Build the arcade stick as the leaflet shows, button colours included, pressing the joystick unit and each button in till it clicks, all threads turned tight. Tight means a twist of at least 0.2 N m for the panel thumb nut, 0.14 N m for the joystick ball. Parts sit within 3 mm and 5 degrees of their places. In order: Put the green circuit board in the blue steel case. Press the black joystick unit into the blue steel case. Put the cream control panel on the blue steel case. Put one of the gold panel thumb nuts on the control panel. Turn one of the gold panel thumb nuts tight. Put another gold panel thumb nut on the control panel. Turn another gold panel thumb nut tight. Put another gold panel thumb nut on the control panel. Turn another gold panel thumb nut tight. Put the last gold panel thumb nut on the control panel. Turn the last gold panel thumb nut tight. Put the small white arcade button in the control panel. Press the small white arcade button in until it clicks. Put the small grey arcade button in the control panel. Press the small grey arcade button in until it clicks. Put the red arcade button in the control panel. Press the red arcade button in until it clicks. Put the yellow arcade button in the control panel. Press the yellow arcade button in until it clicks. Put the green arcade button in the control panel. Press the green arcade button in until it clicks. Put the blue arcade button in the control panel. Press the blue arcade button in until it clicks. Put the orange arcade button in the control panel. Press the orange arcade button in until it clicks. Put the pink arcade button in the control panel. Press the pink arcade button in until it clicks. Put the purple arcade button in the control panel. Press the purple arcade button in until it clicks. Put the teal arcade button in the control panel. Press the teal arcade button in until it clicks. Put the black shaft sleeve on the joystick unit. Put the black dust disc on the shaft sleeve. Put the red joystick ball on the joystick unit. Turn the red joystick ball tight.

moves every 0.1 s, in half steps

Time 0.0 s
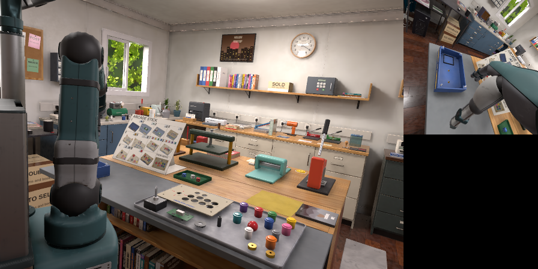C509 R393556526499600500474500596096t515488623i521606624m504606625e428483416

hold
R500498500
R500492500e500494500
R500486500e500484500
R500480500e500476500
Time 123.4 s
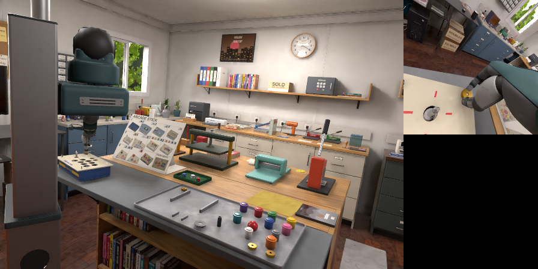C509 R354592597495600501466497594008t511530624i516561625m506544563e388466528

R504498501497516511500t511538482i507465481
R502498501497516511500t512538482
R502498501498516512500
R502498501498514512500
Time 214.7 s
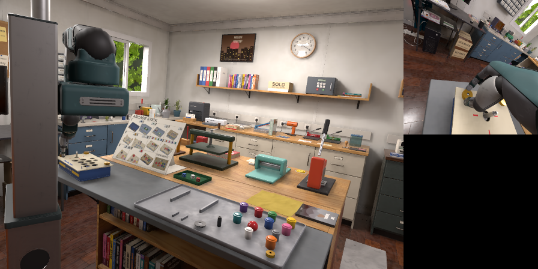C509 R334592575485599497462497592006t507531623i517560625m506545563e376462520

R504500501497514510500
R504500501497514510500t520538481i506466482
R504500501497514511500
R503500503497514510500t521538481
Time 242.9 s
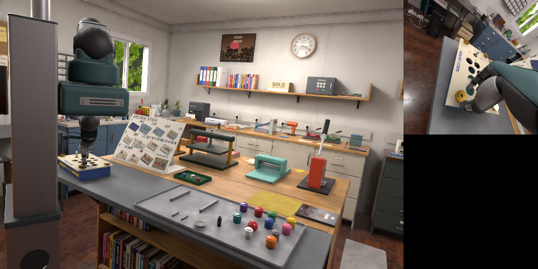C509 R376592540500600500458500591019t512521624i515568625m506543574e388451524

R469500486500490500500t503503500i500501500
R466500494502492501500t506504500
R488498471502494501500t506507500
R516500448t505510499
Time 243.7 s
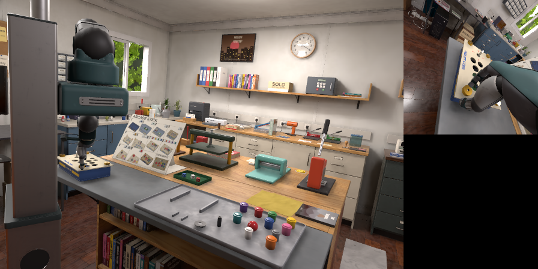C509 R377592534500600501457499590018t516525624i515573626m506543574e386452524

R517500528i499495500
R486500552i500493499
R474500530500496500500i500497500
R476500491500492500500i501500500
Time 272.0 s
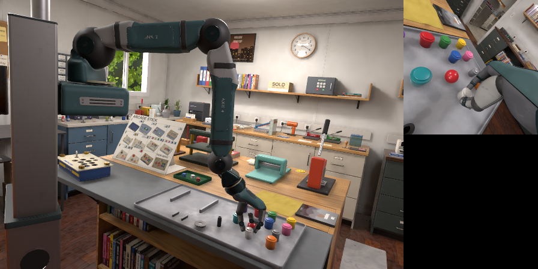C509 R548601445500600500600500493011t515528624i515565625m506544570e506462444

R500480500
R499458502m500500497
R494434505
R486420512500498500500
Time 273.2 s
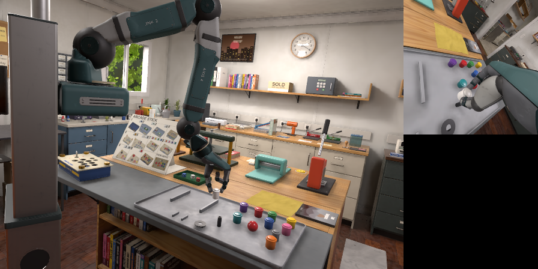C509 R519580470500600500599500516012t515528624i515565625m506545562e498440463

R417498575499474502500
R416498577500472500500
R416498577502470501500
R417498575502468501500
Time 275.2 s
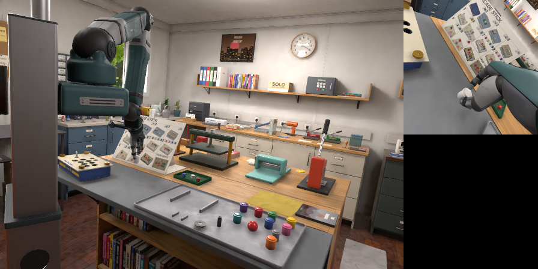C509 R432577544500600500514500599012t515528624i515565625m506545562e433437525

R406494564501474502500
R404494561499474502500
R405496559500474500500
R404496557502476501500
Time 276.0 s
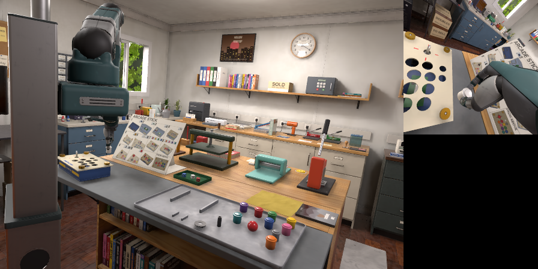C509 R392576569500600500478500598012t515528624i515565625m506545562e405437524

R403498544502482501500
R411504538500484500500
R430516531500488500500
R449530522501492502500
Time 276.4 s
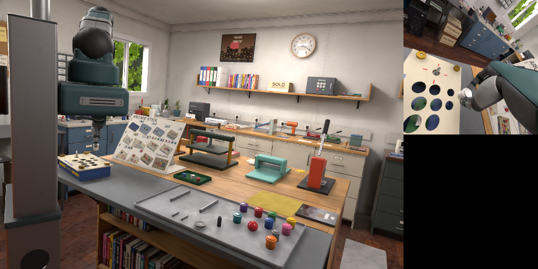C509 R374577578501600500467501594012t515528624i515565625m506545562e396441524

R469538514
R486538504
R496524501
R498508499
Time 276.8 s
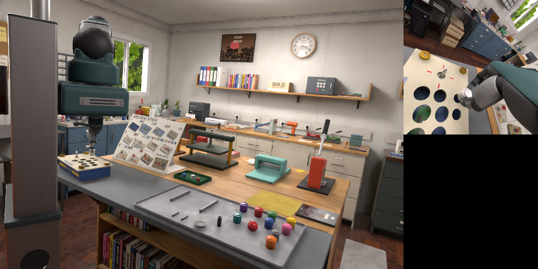C509 R369584580500600500465500594012t515528624i515565625m506545562e393449526

hold
R501500498
hold
R503506497
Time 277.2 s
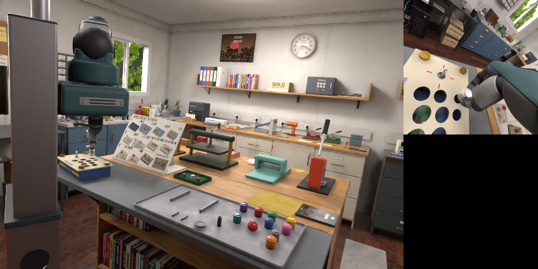C509 R369585579499600500465499594012t515528624i515565625m506545562e393449526

R503512497
R502514499
R502514501
R502514501
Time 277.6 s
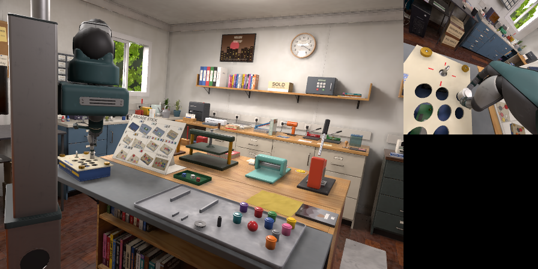C509 R370587579500600500465500594012t515528624i515565625m506545562e393451527

R500514500
hold
R501502498
hold
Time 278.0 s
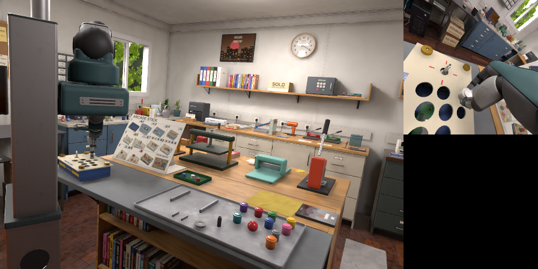C509 R370589579500600500465499594012t515528624i515565625m506545562e393453527

hold
R500508500t502515496i502487497m500500501
R500516500t503527490i504476491m500500502
R500516500t505538483i507465483
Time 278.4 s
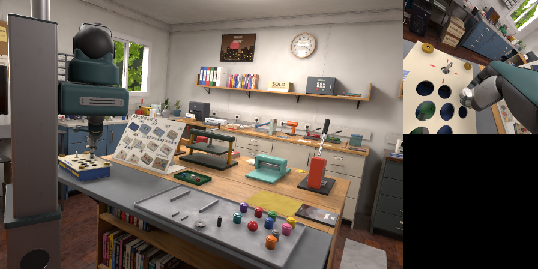C509 R370591579500600500465500594011t516529624i515565625m506545563e393455528

R500514500t503529488i505472488m500500501
Rt501509498i502490498m500500499
Rt500497500i499501500
Rt500496500i498503500
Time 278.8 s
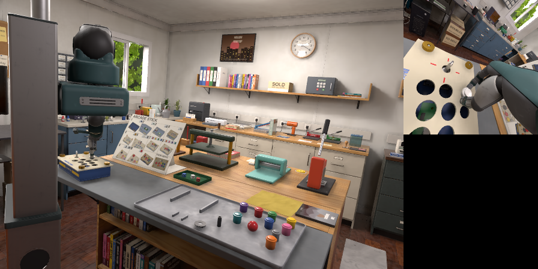C509 R370593579500600500465499594013t516528624i516566626m507545563e393456528

Rt500496500i499504500
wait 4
Ri500501499
hold
Rm500500502
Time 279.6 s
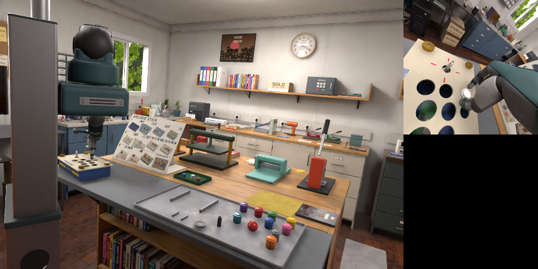C509 R370593579500600500465499594017t516525624i515570625m507545563e393456528

R500496500t500502500i500497500m500499511
R500490500t500509498i501492499m500499510
R501486498t500504500i500498500m500499508
R502486499t499508501i500491501
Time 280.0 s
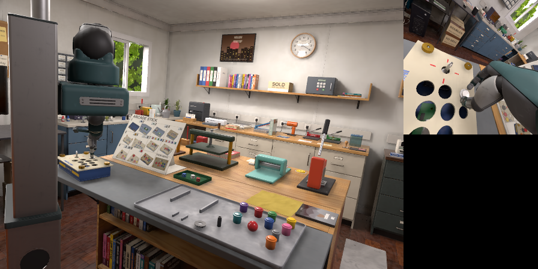C509 R370591579500600500465499594009t516530623i516565624m507543573e393455528

R502490501t501506499i501493499m499500500
R500496500t500501500i500498500m500500501
Rt500504499i500494499
R500500500t501517494i502482494m500500498
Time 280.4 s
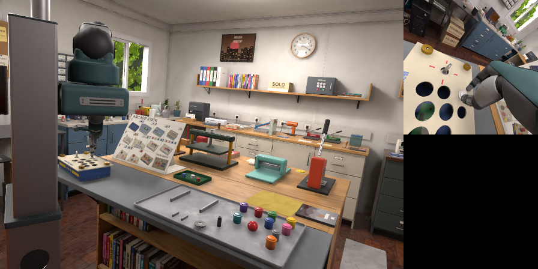C509 R370590579500600500465499594003t516534624i516560625m506543574e393454527

R500504500t499501501i500497501m500501500
R500512500t501506498i501495498m500500499
R500518500t500499501i500501501m500500497
R501520498t500497501i499505501m500500501
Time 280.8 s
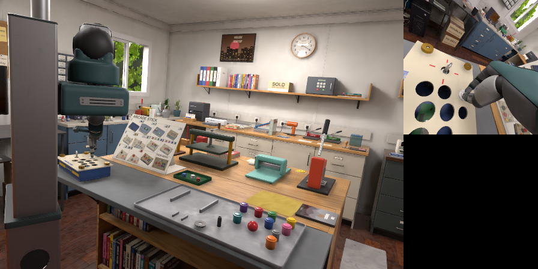C509 R369591579499600501465499594000t515540623i517553624m506544573e393455528

R501524496t500496501i499505501
R501524496t500502499i500501500m500500501
Rt501504499i500500501m500500497
Rt501505499i500499501
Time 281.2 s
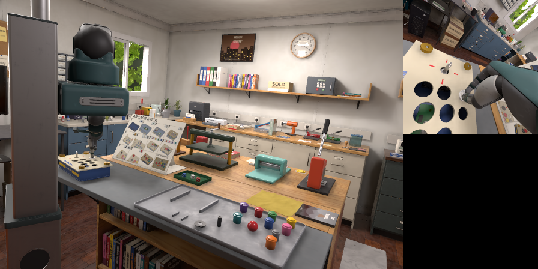C509 R369592580499600502466498594000t515537623i517551622m506544573e393456528

Rt500507498i500499500m500500497
R502520492i500498500m500500497
R502500492t501509497i501497499
R507476492m500500498
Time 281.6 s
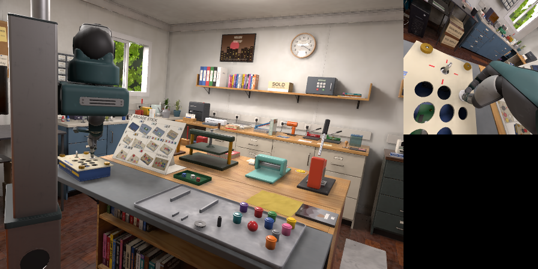C509 R369591580499600501466498594000t515538623i517552623m506544569e393455528

R523450486498502499500t501500500i500502500m500500501
R543438473500506500500t500488502i498514502m500499503
R569458458500510500500t500481502i498521502m500500505
R586484449498514499500t499482501i498519501m500500505
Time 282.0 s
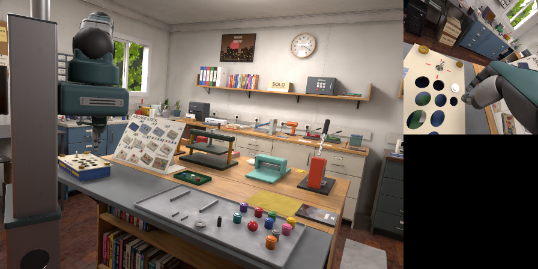C509 R376582575500600501468499595001t516535624i516559625m507543570e398444525

R596500445498518499500i499511500m500500502
R596504443500518500500m500500501
R597504441500520500500t500498500
R598504444498522499500
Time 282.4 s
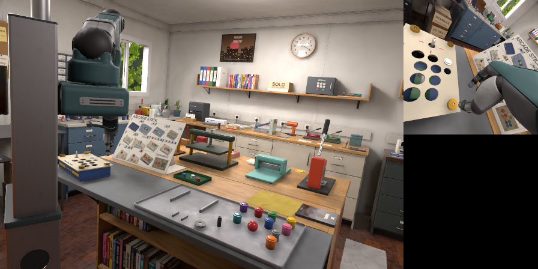C509 R398581561499600501483499599023t515520624i515574625m507543574e408441527

R598504444498522499500
R597504441501524498500
R597504439500526500500
R597504439498528499500
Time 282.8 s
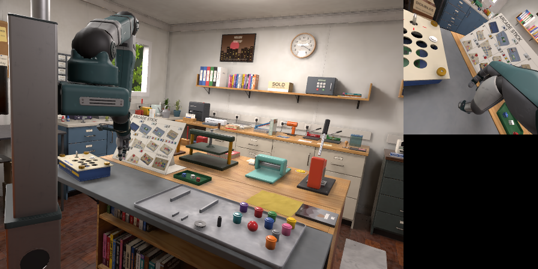C509 R419582549499600500501500600024t515520624i515574625m507543574e422442528

R597504439499528498500
R597506439501530498500
R596504439500532500500
R595504434498534499500
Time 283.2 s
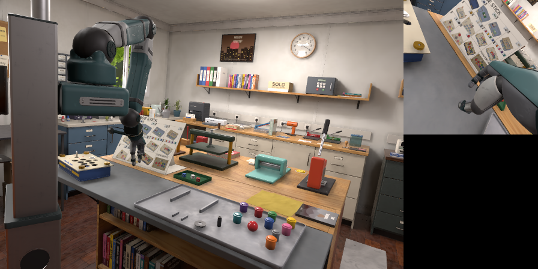C509 R436583538500600500521500598024t515520624i515574625m507543574e440444527

R595504433498536499500
R597504435501538498500
R595504434501538498500
R593504434499538498500
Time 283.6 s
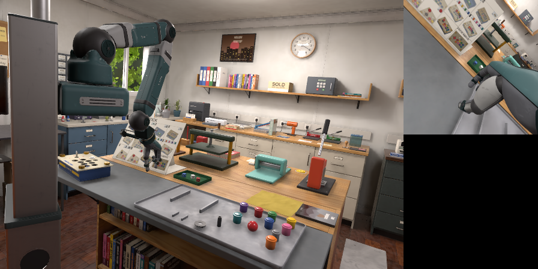C509 R458583522500600501549500587024t515520624i515574625m507543574e461447520

R591504433498538499500
R591504433498538499500
R593504434499538498500
R593502434501538498500
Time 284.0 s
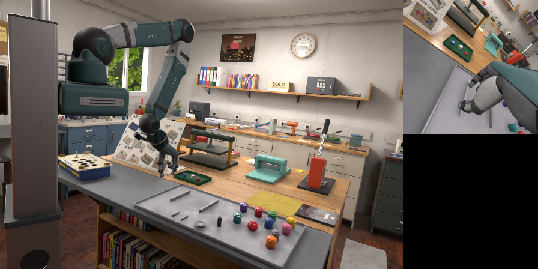C509 R476584509500600500572500570024t515520624i515574625m507543574e480448507

R593502432500538500500
R596504431498536499500
R596504431498534499500
R594502430499532498500
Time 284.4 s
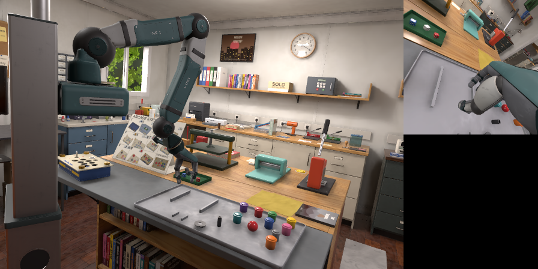C509 R493585497499600500586500551024t515520624i515574625m507543574e492447489

R594502430499530498500
R592502429500530500500
R593502428500528500500
R593502428498526499500
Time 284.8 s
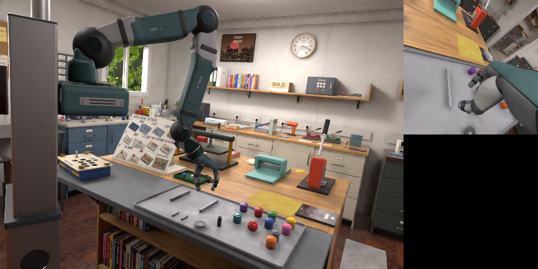C509 R513586483499600500596501529024t515520624i515574625m507543574e498445472

R592502429498522499500
R590502431498522499500
R590502429500520500500
R590502429499518498500
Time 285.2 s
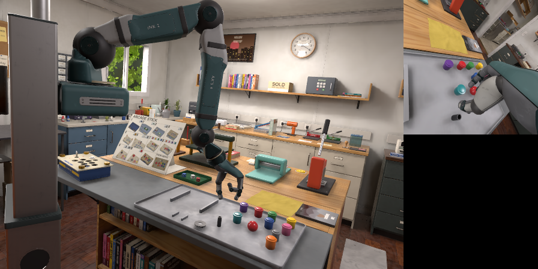C509 R535586467499600500599501511024t515520624i515574625m507543574e501446459

R590502429499518498500
R588504430500516500500
R588504430500514500500
R587504432498514499500
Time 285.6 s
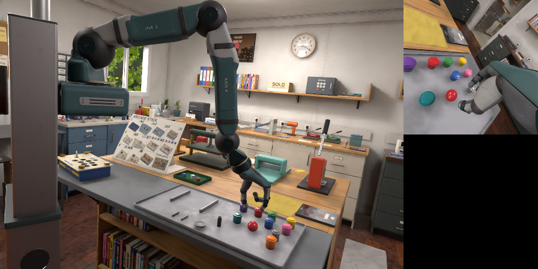C509 R555587453499600500600501499024t515520624i515574625m507543574e503449449

R577514439501512498500
R561524451501508498500
R536536469498504499500
R517540484
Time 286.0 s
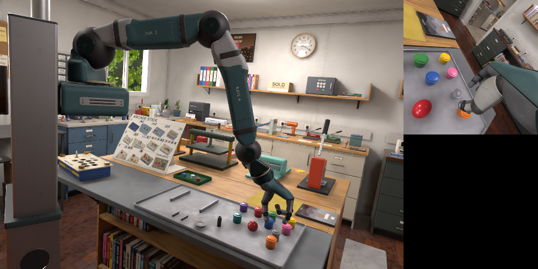C509 R568592443499600500600501493024t515520624i515574625m507543574e505458444

R506528493501502498500
hold
hold
hold
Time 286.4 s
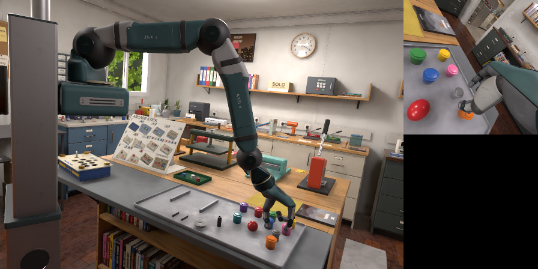C509 R569596442500600500600500492024t515520624i515574625m507543574e506462443

hold
R503510509500498500500
R507520519500496500500t500505500i500496500
R506526516
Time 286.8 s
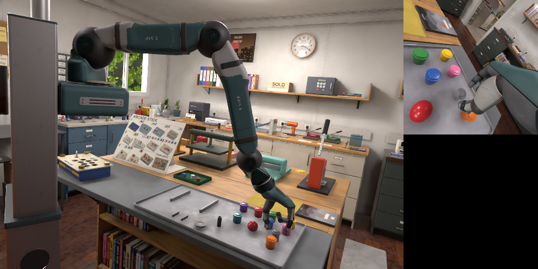C509 R569598444499600500600501493023t515521624i515573625m507543574e506464444

R505524506t500505500i500496500
R500516500t500504500i500496500
Rt500503500i500496500
Rt500503500i500496500
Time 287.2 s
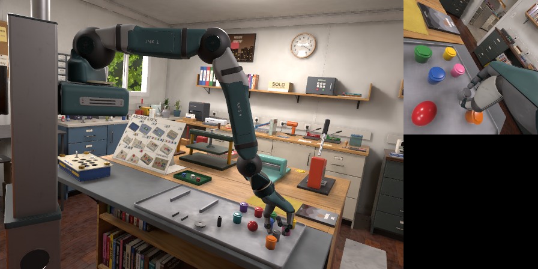C509 R570601444500600500600500493015t515526624i515568625m507543574e507468445

Rt500504500i500496500
Ri500496500
Rt500501500i500498500
Rt501505498i501494498m500500498
Rt501509497i502491497m500500497
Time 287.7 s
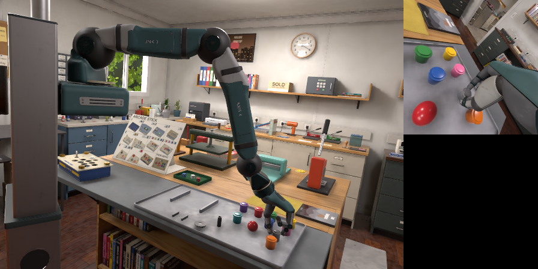C509 R570601445500600500600500493012t515528624i515566625m507543573e507468445

Rt501510497m500500497
Ri501491498m500500497
R500498500m500500497
R500480500m500500497
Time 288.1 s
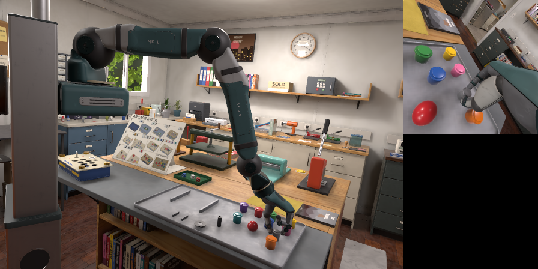C509 R570601444500600500600500493011t515529624i516565625m507544569e507467445

R499456502m500500497
R494430505500498500500
R484418512m500500497
R460428530500494500500
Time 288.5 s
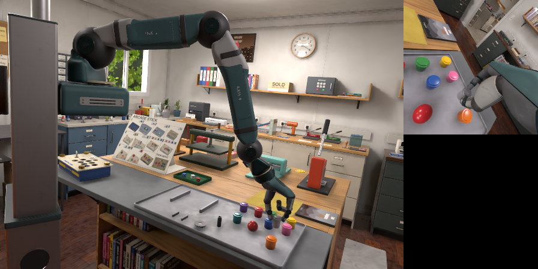C509 R568588446500600500600500494011t515529624i515565625m507544566e504455445

R433450549500490500500m500500497
R417474561499488502500
R412490565499486502500
R410496569500484500500m500501499
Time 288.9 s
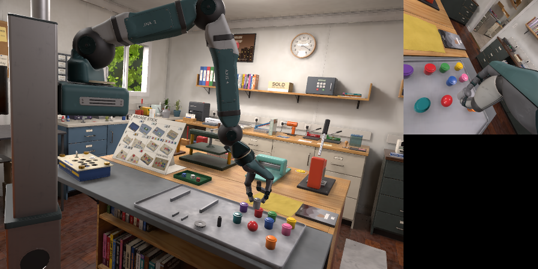C509 R554581455500600500600500501011t515529624i515565625m507544564e501443452

R410498569500484500500
R408498569501484502500
R410498569501482502500
R410498569500480500500
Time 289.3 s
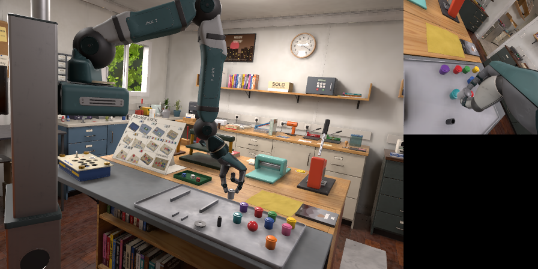C509 R535580469500600500599500514011t515529624i515565625m507545563e498440462

R410498569500478500500
R410496569499476502500
R408498571501476502500
R408498571502474501500
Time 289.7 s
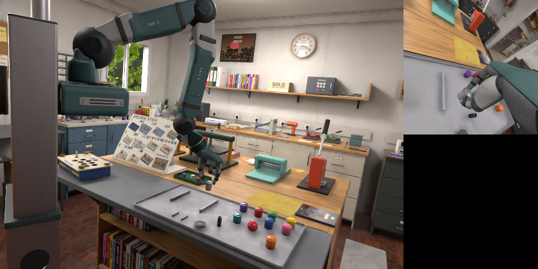C509 R513579485500600500595500532011t515529624i515565625m507545563e495439475

R408498569500472500500
R408498571500468500500
R408498571500468500500
R408496571502466501500
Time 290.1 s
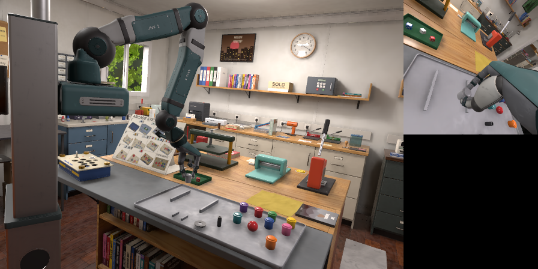C509 R496579497501600500586500551011t515529624i515565625m507545563e488440491

R408496571501464502500
R408498571501464502500
R408498571502462501500
R408496569502462501500
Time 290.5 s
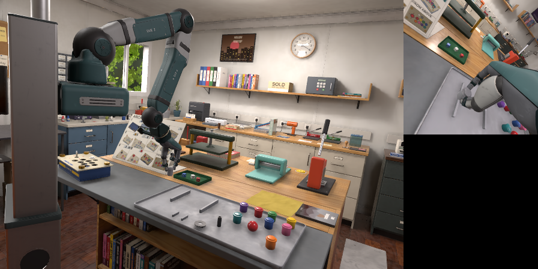C509 R474578513500600500567500574011t515529624i515565625m507545563e475441507

R407496568500462500500
R407496568499462502500
R406498570502462501500
R406498570502462501500
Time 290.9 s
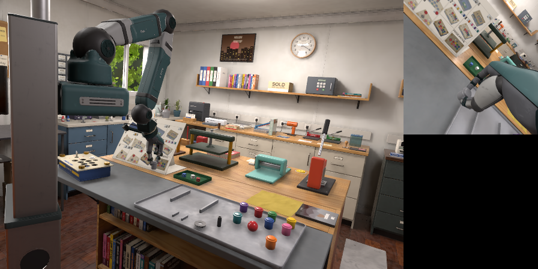C509 R455577526500600500544500590011t515529624i515565625m507545563e456439519

R404496569499464502500
R404496569499466502500
R403496567502466501500
R403496567502468501500
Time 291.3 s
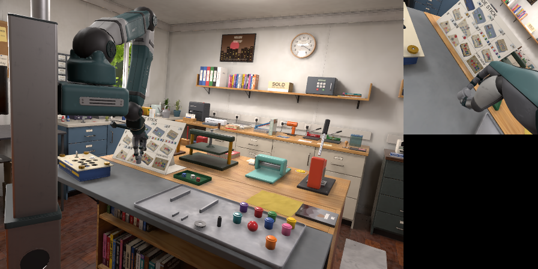C509 R436577540500600500519500598011t515529624i515565625m507545563e436437525

R403496565501470502500
R402496562499472502500
R401494560500472500500
R399494557502474501500
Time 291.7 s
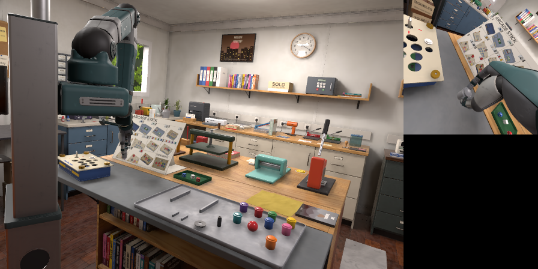C509 R415576553501600500497500600011t515529624i515565625m507545563e420435525

R398496555501476502500
R397496553499478502500
R397496551500478500500
R402498548502480501500
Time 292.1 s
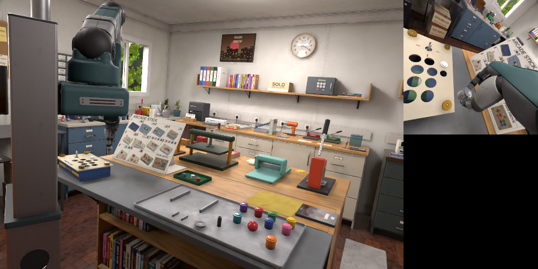C509 R397575563500600500482500598011t515529624i515565625m507545563e407436524

R407502545502482501500
R425514536500486500500
R445528523500492500500
R469538514501496502500
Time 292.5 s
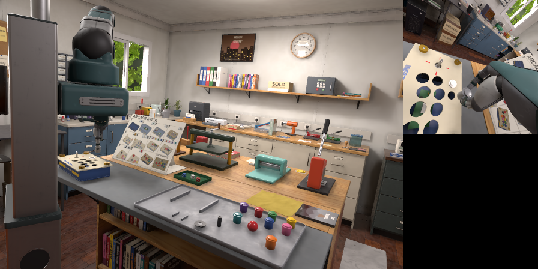C509 R378578573500600500469501595011t515529624i515565625m507545563e398441524

R484540506
R494526500
hold
R500500500
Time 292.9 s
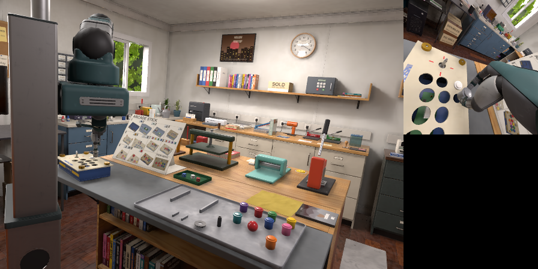C509 R376584574500600500469500595011t515529624i515565625m507545563e396446526

hold
R500502500
R501506498
R501512498
